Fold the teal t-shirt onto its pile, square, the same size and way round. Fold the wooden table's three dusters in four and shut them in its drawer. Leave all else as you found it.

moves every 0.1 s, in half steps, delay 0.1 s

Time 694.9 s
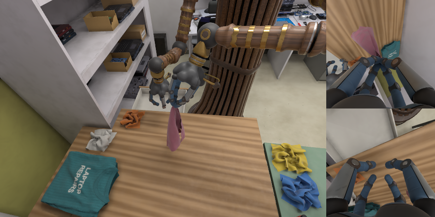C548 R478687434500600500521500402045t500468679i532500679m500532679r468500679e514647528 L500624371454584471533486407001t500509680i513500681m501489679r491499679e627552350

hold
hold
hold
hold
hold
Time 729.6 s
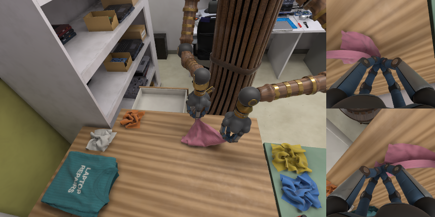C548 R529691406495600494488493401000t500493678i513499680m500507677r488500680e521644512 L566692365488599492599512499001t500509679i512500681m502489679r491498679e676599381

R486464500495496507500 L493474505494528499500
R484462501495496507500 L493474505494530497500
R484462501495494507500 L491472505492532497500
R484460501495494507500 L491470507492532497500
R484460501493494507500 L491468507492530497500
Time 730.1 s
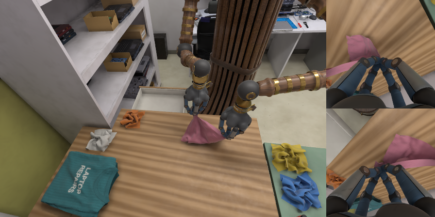C548 R524681405488599488494488401000t500493678i513499680m500507677r488500680e520644512 L564685366487598488595509470001t500509679i512499681m501489679r491498679e674590374

R484460501493494507500 L489466506492532497500
R481462503493494507500 L489466506492532499500
R479460503493494507500 L489466506490532498500
R481460503493492505500 L491464509486530496500
R482462501493492505500 L488462510485528495500
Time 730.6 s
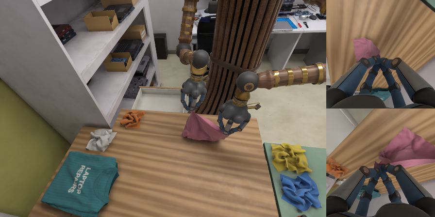C548 R519671405483597481501481402000t500493678i513499680m500507677r488500680e519644514 L561676366485598484582503442000t500509679i511500680m501489679r491499679e671579368

R479462503493494507500e482496497 L488462510485528495500
R479462503493494507500 L488460512485528495500
R479464503493494505500 L488458512485528495500
R481464503493494505500 L488458512485528495500
R479464503493494505500 L486458512485526495500e473456477
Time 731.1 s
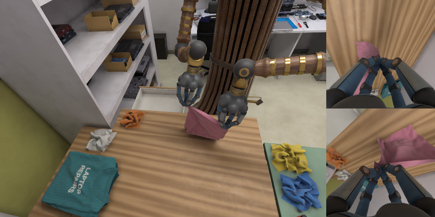C548 R513660405479594473509475404000t500493678i513499680m500507677r488500680e516644514 L557665369484595474562490423000t500509679i511499680m501489679r491499679e665569362

R481466503493494505500 L488458514485524495500
R481468503493494505500 L488458514486524496500
R481470503493494505500i476500485 L488460514486524496500
R483470503495494505500 L488460514488524498500
R485472504495496505500 L488462514488522498500
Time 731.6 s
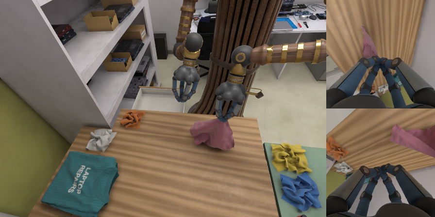C548 R508651404477591466516469406000t500493678i512499679m500507677r488500680e514643515 L554654371480592466541476412000t500509679i511499680m501489679r491499679e659558357

R485474504495496505500t500511493i479501487m500484489r522500486 L488464512488520496500
R485476504495496505500t500505497i489501494m500493496r512500493 L490466513490518496500
R485480504495496503500t500501499i495501497m500499499r506500496 L490470511492514499500
R491488503t500501499m500499499 L494482509494508499500
R499494504t500501499i494502497
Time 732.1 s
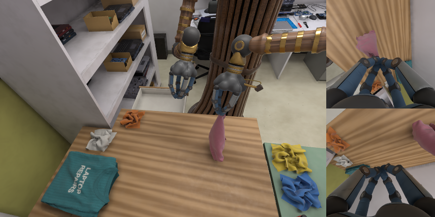C548 R504645404475589461522466408000t500492678i514499680m500508678r487500680e512643516 L550645374475589461524467409000t500509679i511499680m501489679r491499679e654549354

hold
R502498502r507501497
hold
hold
hold
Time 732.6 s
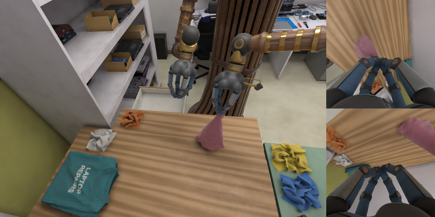C548 R503644404475589461522466408000t500492678i514500680m500509678r486501680e512643516 L550644374475588460523466409000t500509679i511499680m501489679r491499679e654548354

Rr507500496
hold
hold
hold
hold
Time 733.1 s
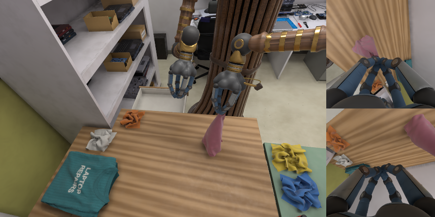C548 R503644404475589461522466408000t500492678i514500680m500509678r486501680e512643516 L550644374475588460523466409000t500509679i511499680m501489679r491499679e653548354

hold
hold
hold
hold
hold
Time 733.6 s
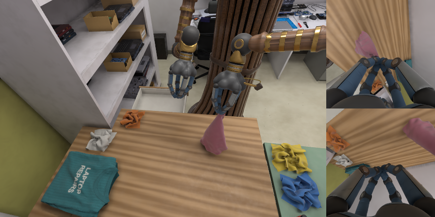C548 R503644404475589461522466408000t500492678i514500680m500509678r486501680e512643516 L550644374475588460523466409000t500509679i511499680m501489679r491499679e653548354

hold
hold
hold
Rt500501499
hold
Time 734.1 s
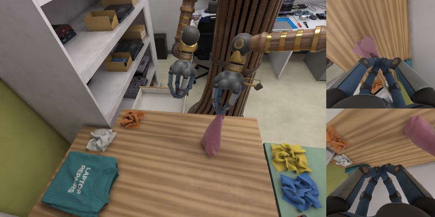C548 R503644404475589461522466408000t500492678i514500680m500509678r486501680e512643516 L550644374475588460523466409000t500509679i511499680m501489679r491499679e653548354

hold
hold
Rt500500501i495501499m500500501r504501499
Rt500501501i494501499m500499501r505501499
Ri493501499r506501499
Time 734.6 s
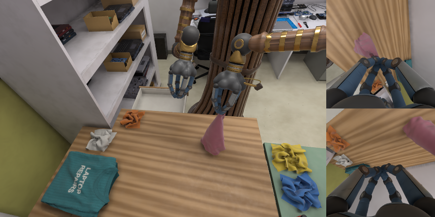C548 R503644404475589461522466408000t500492678i514500680m500510678r486501680e512643516 L550644374475588460523466409000t500509679i511499680m501489679r491499679e653548354

Rt500501499i493501496m500498498r506501496
Rt500502498i491501495m500495497r509501495
hold
hold
Rr508500496
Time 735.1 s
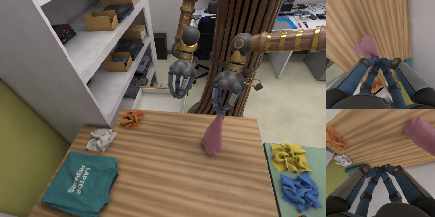C548 R503644404475589461522466408000t500492678i513500681m500510679r487501681e512643516 L550644374475588460523466409000t500509679i511499680m501489679r491499679e653548354

hold
hold
hold
hold
hold
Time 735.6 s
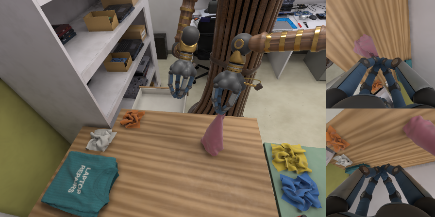C548 R503644404475589461522466408000t500492678i513500681m500510679r487501681e512643516 L550644374475588460523466409000t500509679i511499680m501489679r491499679e653548354

hold
Rm501496498
hold
Ri492501496
Rr507500496
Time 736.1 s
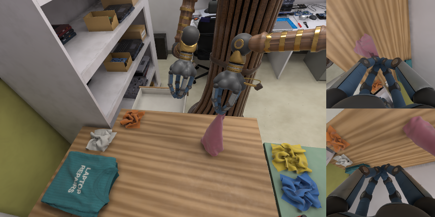C548 R503644404475589461522466408000t500492678i513500681m500510679r487501681e512643516 L550644374475588460523466409000t500509679i511499680m501489679r491499679e653548354

Rm500496498
hold
hold
hold
hold
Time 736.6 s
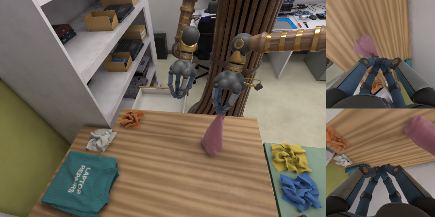C548 R503644404475589461522466408000t500492678i513500681m500510679r487501680e512643516 L550644374475588460523466409000t500509679i511499680m501489679r491499679e653548354

Rt500501498i493502495
hold
Ri493502496m500497498
Rt500502499
R499500504t500501500i494502497m500498498r506501497 L500496502
R495502507498496502500t500492501i503502498m500507500r497501498 L497494504503492505500
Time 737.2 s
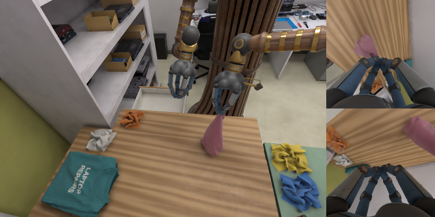C548 R503644404475589461522466408000t500491677i514500680m500509678r487500680e512643516 L550644374475588460523466409000t500509679i511499680m501489679r491499679e653548354

R492504511496490501500t500478502i516501499m500520501r483501499 L495490503505484507500
R490506513496488501500t500475501i524501500m500526501r477501499 L493488505505482509500
R490508513496488501500t500481500i520500501r480500501 L491488505505482509500
R490508513494488501500i511500500 L491490503507480509500
R490510513494488501500t500497500m500504500r496499500 L491488503506478511500
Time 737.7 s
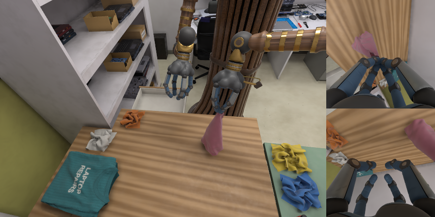C548 R501646406477587457530464412046t500467678i533501679m500532679r468502679e514645521 L549642374475589461537472412000t500509679i511499680m501489679r491499679e655552355

R488510512495488503500i500499500 L493488503506476511500
R488508512495486503500t500501500r501499500 L491488503508476511500
R488508514494486501500m500499500 L491488505508476511500
R488510514494486501500 L491486505506474511500
R488510514493484503500t500501500i499499499 L489486504506474513500
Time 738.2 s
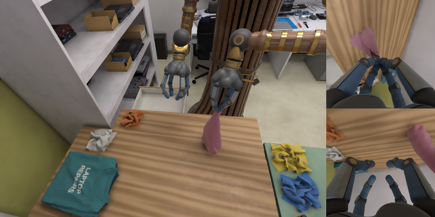C548 R498648408482584449541460418053t500464678i536501679m500536679r464500679e520649529 L546639374474589462559483421000t500509679i511500680m501489679r491499679e657560357

R486510514493484503500 L487488504508474513500
R488510512493484503500i499500500 L489488504508472513500
R490510513493484503500 L489486504508472513500
R488510512493484503500 L489486504510472514500
R488510512494484501500 L489488502510470514500
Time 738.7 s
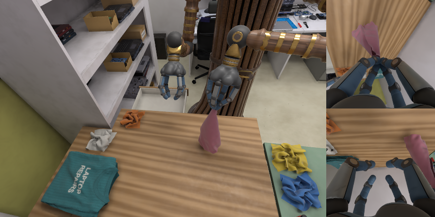C548 R495651411488581442555457428051t500465678i535500679m500535679r465500679e527651536 L543636375473589463579498438000t500509679i511500680m501489679r491499679e657570359

R488510512492484501500 L489488504508470513500e493532507
R488512512491484503500 L489488504508470513500
R488510510493482503500 L489488506510470516500
R489510508493482503500 L489488504510470516500
R489510506493482503500 L487488504508470513500i476500484m499523485r521502486
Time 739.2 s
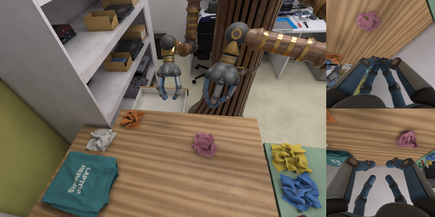C548 R492655413497577436566454441051t500465678i535500679m500535679r465500679e533652540 L540633375472589463592515464000t500509679i510500680m501489679r491498679e656580362

R489510508494482501500 L487490504508470513500t500490494i486500491m499514492r512501492
R489510508492484499500 L487490504510470514500t500497497i494499496m500505497r503500497
R489510506490484496500 L487488504510470516500r503500498
R489510506490484496500 L489488504510468516500i494499497m500505497
R491510507490484496500 L489490506510470514500t500496498
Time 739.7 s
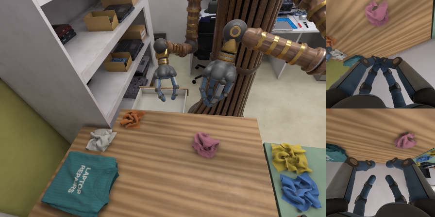C548 R489658414508572431575450457051t500465678i535500679m500535679r465500679e535653542 L537630375470588464595530494003t500510679i512500680m501488680r490498679e653591366

R491510507490482496500 L489492504510470514500e482530513
R489510506490484496500 L489492504510470514500i494499496m501506497
R489508506490484496500 L487490504510470514500
R491508507490484496500 L489490504510472514500e482526511
R491510507492484497500 L489492504510472514500m500505497r504499498e488504500
